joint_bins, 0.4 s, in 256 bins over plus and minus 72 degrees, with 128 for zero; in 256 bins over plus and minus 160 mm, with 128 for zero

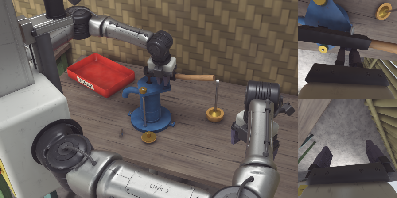R joints 103 71 -93 109 97 -97 39, 461 -401 357, 0 0 -100, 0 -100 0, 94. L joints 91 27 -96 94 80 -86 97, 572 110 254, 15 9 -99, 51 -86 0, 15. Torso joints 315. Base. Camera -156 -812 1083, 46 64 -62, 80 -60 -4

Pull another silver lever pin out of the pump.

128 128 128 128 128 128 128 255 128 128 128 131 128 127 131 20 128 128 128 128
